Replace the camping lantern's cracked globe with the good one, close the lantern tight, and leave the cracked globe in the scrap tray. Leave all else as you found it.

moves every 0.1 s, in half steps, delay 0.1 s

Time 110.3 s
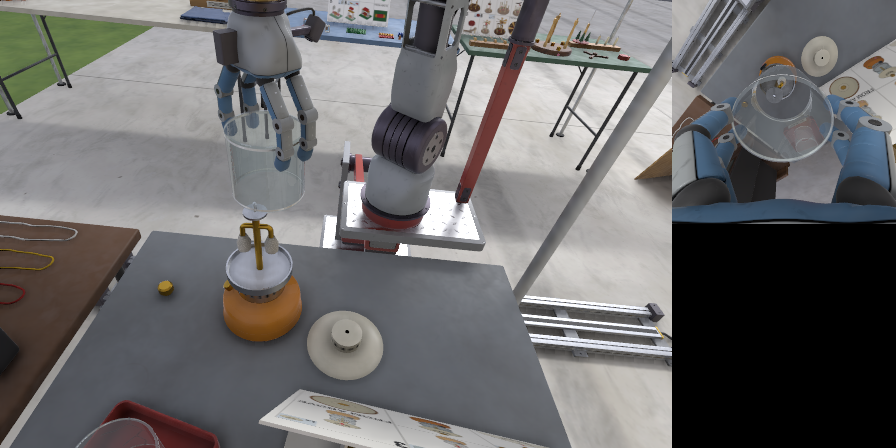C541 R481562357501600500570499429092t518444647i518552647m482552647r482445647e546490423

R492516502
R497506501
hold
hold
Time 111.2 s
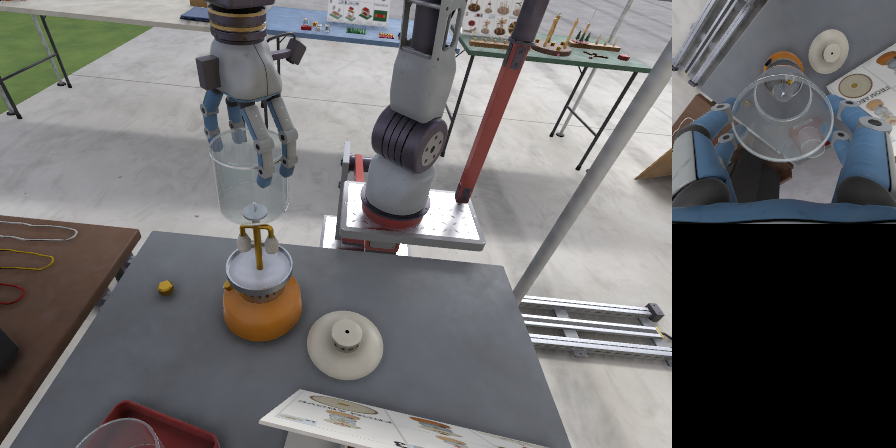C541 R479572357500600500570500429092t518444647i518552647m482552647r482445647e544490421

R500574500
R500576500
R500576500
R502574501
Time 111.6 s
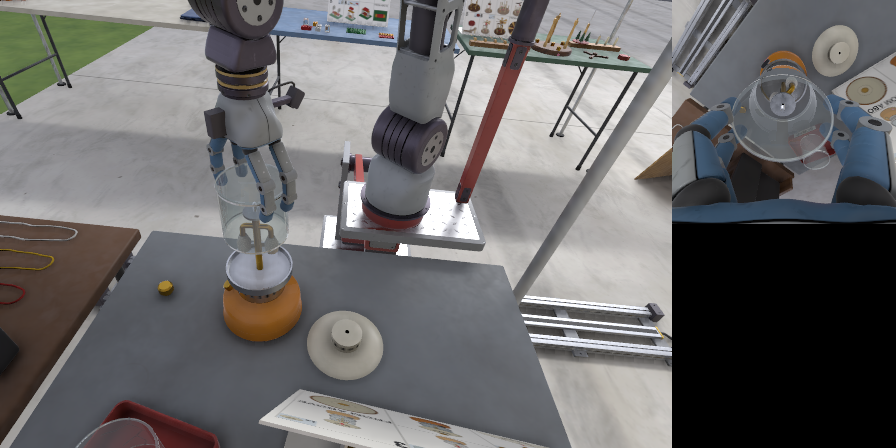C541 R479587357500600500570500429092t518444647i518552647m482552647r482445647e541491418

R502570501
R500554500
R500540500
R500526500
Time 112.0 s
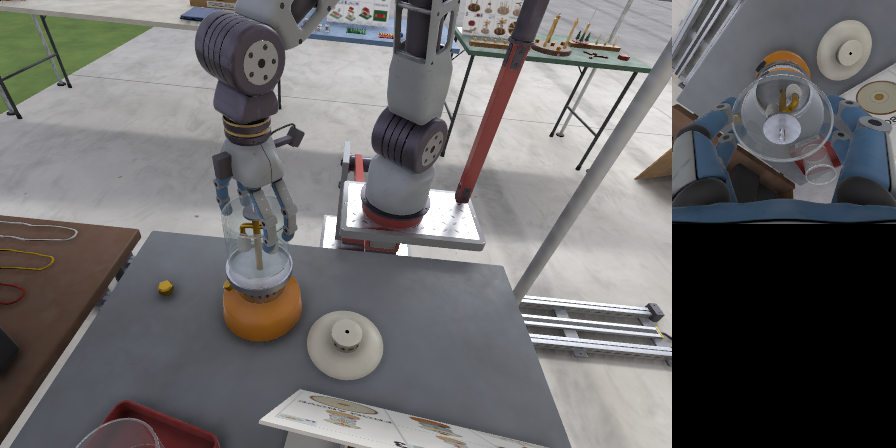C541 R479600357500600500570500429092t518444647i518552647m482552647r482445647e537492414

R500520500
R500516500
R500514500
R500510500
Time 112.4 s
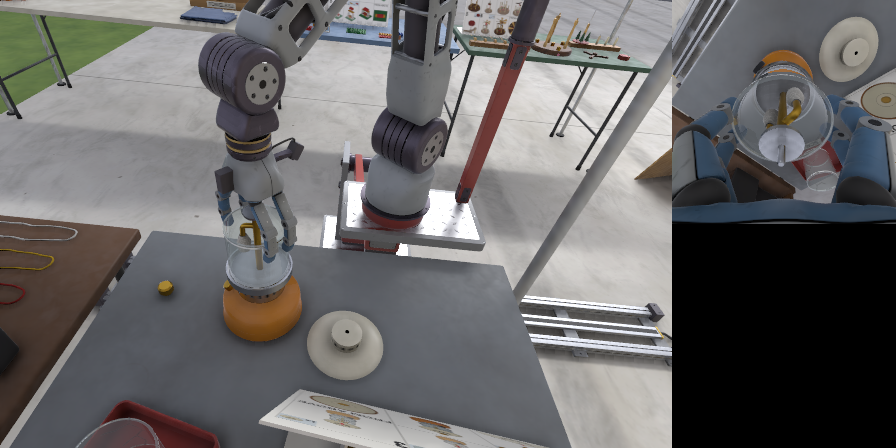C541 R479605357500600500570500429092t518444647i518552647m482552647r482445647e535492413

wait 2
Rt500509501i500484500m500484500r500519501
R500500500t500503500i500495500m500495500r500506500
Rt500499500i500501500m500501500r500499500
R500498500
R502488501t500499500
R500472500t500499500i500501500m500501500r500499500
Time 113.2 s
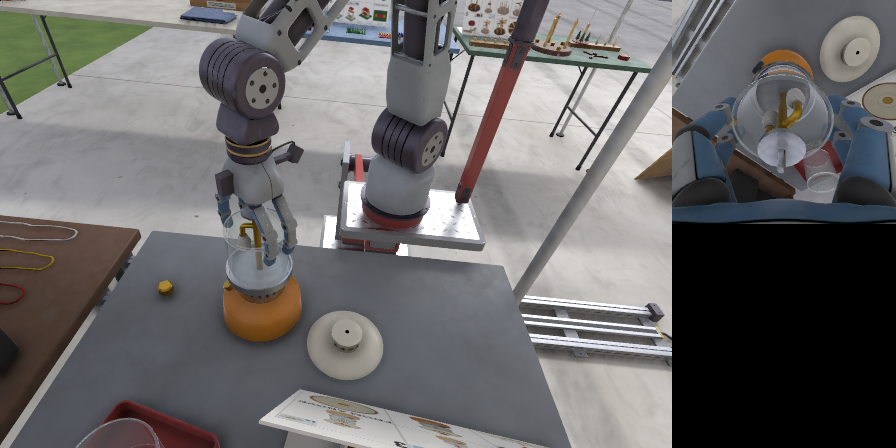C541 R479605357500600500570500429096t519442647i518554647m482555647r482443647e536492413

R500448500t500497500i500503500m500503500r500497500
R500426500t500494500i500508500m500508500r500493500
R504404497500502500500t500495500i500508500r500494500
R513400493500504500500t500498500i500505500r500497500
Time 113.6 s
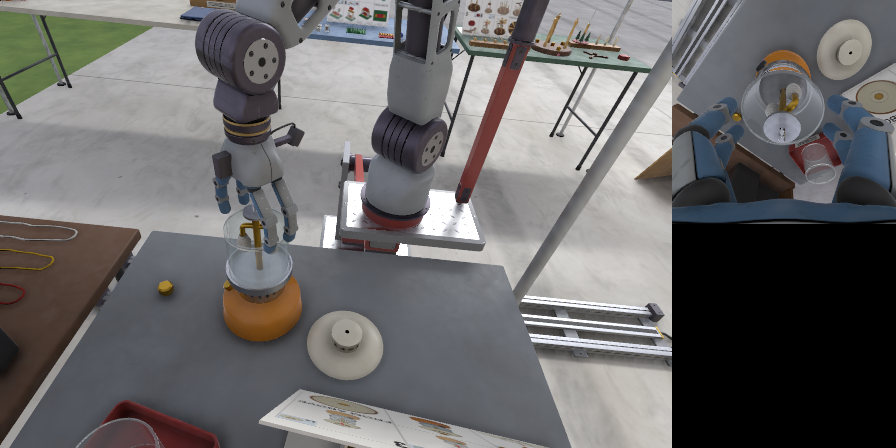C541 R479593357500600500570500429106t519438647i518560647m482560647r482438647e541491418

R544424481500510500500
R577460466500516500500
R595502458500520500500
R597532459501522498500
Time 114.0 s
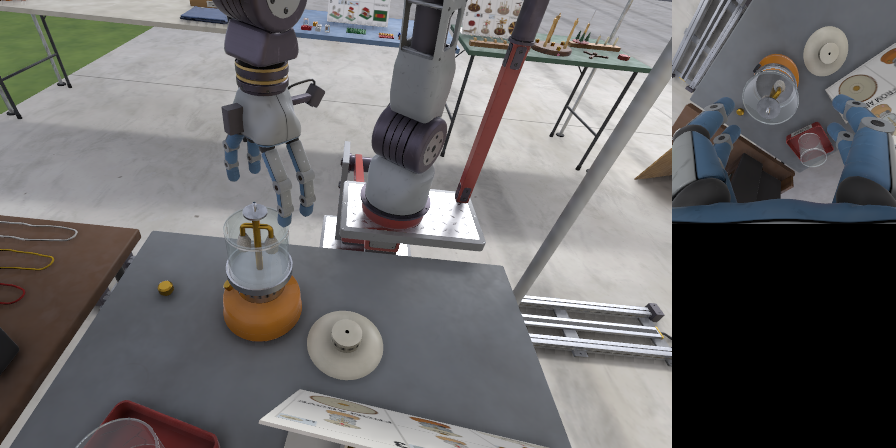C541 R490580352499600500564500423110t519437647i518563647m482562647r482436647e547490423

R589558461501522498500
R580572466498520499500
R568586471498520499500
R558596477499520497500
